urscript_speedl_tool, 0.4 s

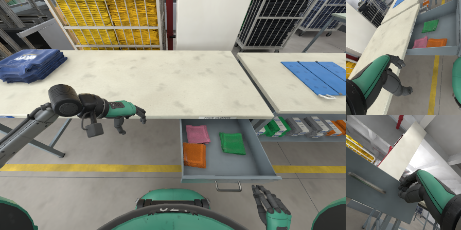R 331 546 45, 0 37 93, 0 -93 37, 3, tips 15 38 125, 24 56 126, 6 56 125, -9 40 66, -21 39 60. L -156 382 243, 0 100 -1, -76 -1 -65, 67, tips 15 -6 124, 24 -88 125, 6 -88 125, -10 -40 66, -21 -39 60. Base. Head 0 45. Camera 1283, 0 79 61, 100 0 0

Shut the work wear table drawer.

speedl(in_tool([0.004, -0.053, 0.060, -0.02, 0.02, 0.01]), a=5) # right
rq_move(247) # right
set_thumb([0.000, 0.000, 0.000]) # right
set_index([0.000, 0.000, 0.000]) # right
set_middle([0.000, 0.000, 0.000]) # right
set_ring([0.000, 0.000, 0.000]) # right
set_little([0.000, 0.000, 0.000]) # right
speedl(in_tool([0.000, 0.000, 0.000, 0.00, 0.00, 0.00]), a=5) # left
rq_move(77) # left
set_thumb([0.000, 0.000, 0.000]) # left
set_index([0.000, 0.000, 0.000]) # left
set_middle([0.000, 0.000, 0.000]) # left
set_ring([0.000, 0.000, 0.000]) # left
set_little([0.000, 0.000, 0.000]) # left
set_base([0.000, 0.000, 0.000])
set_head([0.00, 0.00])
